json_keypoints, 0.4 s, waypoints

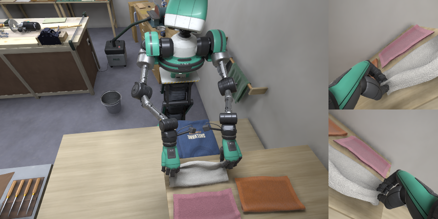R 700 -164 394, 13 0 -99, 99 -1 13, 2, tips 16 36 124, 26 51 126, 4 54 127, -13 47 122, -28 49 109. L 700 70 396, 14 0 -99, -99 0 -14, 2, tips 16 -35 124, 20 -54 126, 4 -50 125, -13 -47 121, -28 -49 109. Base. Camera 945 -255 1126, -63 10 -77, 13 99 2
{"right": {"points": [684.6, -163.3, 512.8, 689.1, -163.6, 392.4, 710.7, -163.9, 395.2], "thumb": [15.7, 35.7, 123.9], "index": [26.3, 51.3, 125.9], "middle": [3.7, 53.7, 126.7], "ring": [-12.9, 47.2, 121.7], "little": [-27.6, 49.0, 109.4]}, "left": {"points": [682.6, 70.7, 514.9, 689.0, 70.3, 394.6, 710.6, 70.2, 397.8], "thumb": [16.0, -34.9, 123.8], "index": [19.8, -53.7, 126.4], "middle": [4.0, -49.9, 124.9], "ring": [-12.8, -47.0, 121.2], "little": [-27.8, -48.9, 109.3]}, "base": [0.0, 0.0, 0.000]}

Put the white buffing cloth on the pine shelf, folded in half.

{"right": {"points": [687.3, -164.1, 526.1, 707.5, -164.9, 407.4, 726.9, -165.1, 412.4], "thumb": [18.6, 66.2, 110.9], "index": [18.9, 34.6, 118.2], "middle": [4.3, 42.0, 121.2], "ring": [-12.9, 47.9, 121.6], "little": [-27.5, 49.8, 109.4]}, "left": {"points": [687.8, 70.3, 529.9, 709.9, 69.6, 411.5, 729.2, 69.5, 416.8], "thumb": [18.7, -63.8, 110.8], "index": [19.5, -33.0, 117.2], "middle": [4.8, -41.5, 120.7], "ring": [-12.8, -46.9, 121.2], "little": [-28.0, -48.7, 108.9]}, "base": [0.1, -0.1, 0.000]}
